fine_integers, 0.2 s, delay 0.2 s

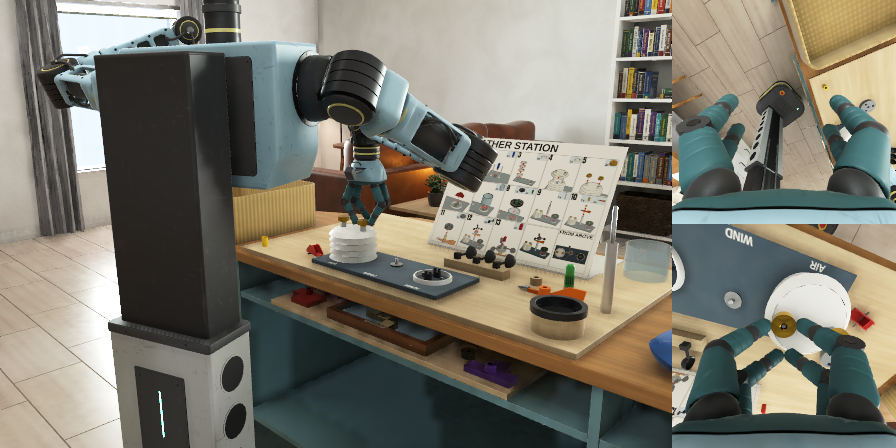R 415 -96 982, 0 0 -100, 1 100 0, 24, tips 19 -20 131, 19 20 131, -19 8 128, -19 -8 128. L 369 356 1187, 0 0 -100, 73 -68 0, 94, tips 19 55 131, 19 -55 131, -19 -55 131, -19 55 131. Base. Camera -804 -668 1292, 86 46 -23, 47 -88 -2
41542,-9560,98190,-217,-31404,-17,2433,1883,-2039,13088,1857,2014,13147,-1857,795,12799,-1857,-799,12785,36916,35585,118709,28750,12573,33,9439,1886,5515,13064,1857,-5544,13118,-1857,-5486,13099,-1857,5487,13099,0,0,0

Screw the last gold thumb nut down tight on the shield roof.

41003,-8315,99370,11262,-29283,13,3210,1882,-2387,13089,1857,2434,13143,-1857,2329,13043,-1857,-2333,13029,36918,35572,118718,28757,12577,41,9465,1884,5589,13066,1857,-5549,13047,-1857,-5482,13097,-1857,5482,13097,4,-7,4
